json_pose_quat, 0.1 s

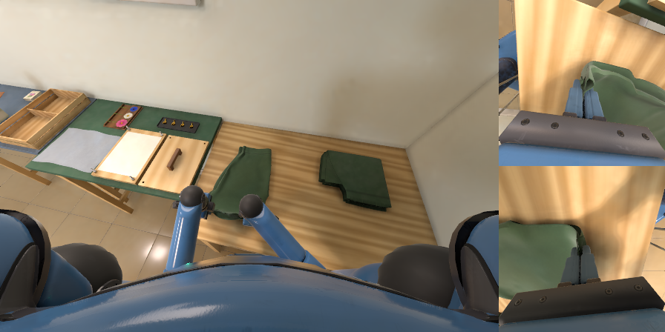R 318 -7 869, 12 -1 -99, -98 13 -12, 6. L 348 183 869, 12 -1 -99, 98 -13 12, 7. Base. Head 0 57. Camera 99 0 1624, 54 0 -84, 0 -100 0
{"right": {"position": [0.318, -0.007, 0.869], "rotation": [0.042, -0.657, 0.752, -0.045], "gripper": 0.006}, "left": {"position": [0.348, 0.183, 0.869], "rotation": [0.044, 0.751, 0.657, 0.041], "gripper": 0.007}, "base": [0.000, 0.000, 0.000], "head": [0.002, 1.001]}

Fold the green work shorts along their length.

{"right": {"position": [0.322, -0.007, 0.876], "rotation": [0.045, -0.656, 0.752, -0.052], "gripper": 0.005}, "left": {"position": [0.352, 0.182, 0.876], "rotation": [0.047, 0.751, 0.657, 0.046], "gripper": 0.004}}
